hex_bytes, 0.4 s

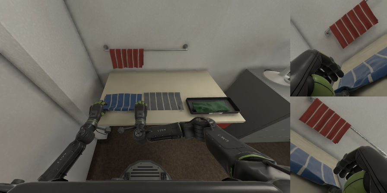R -45 550 381, -4 70 72, 0 -72 70, 26, tips 15 27 124, 21 67 125, 4 67 125, -12 68 122, -27 70 109. L -273 549 382, 3 69 73, 0 73 -69, 26, tips 15 -26 124, 21 -67 125, 4 -67 125, -12 -67 122, -28 -70 109. Base. Head 0 49. Camera 1358, 0 75 66, 100 0 0

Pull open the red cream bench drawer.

8077A278E820813814B9C80080080080080080080080080080080080080080080080585E7897C37DA7FDBA6800800800800800800800800800800800800800800800800800800800800
